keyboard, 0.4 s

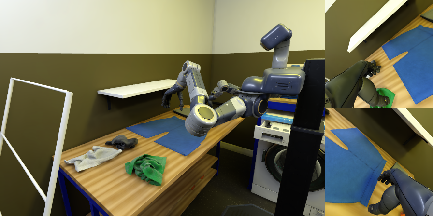R 334 405 1289, 0 100 0, -75 0 66, 74, tips 15 2 124, 21 90 126, 4 92 125, -12 92 122, -28 95 107. L 60 258 913, 0 100 0, 74 0 -67, 74, tips 15 -2 124, 21 -90 126, 4 -92 125, -12 -92 122, -28 -95 107. Base. Camera 1354, -1 28 96, 100 3 0

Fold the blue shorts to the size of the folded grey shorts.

R> a3 f26 s6 x11 thumb 0 2 0 index 0 -2 0 middle 0 -2 0 ring 0 -2 0 little 0 -6 2 L> d28 f59 w9 e1 x12 thumb 0 -1 0 index 0 2 0 middle 0 2 0 ring 0 2 0 little 0 6 2
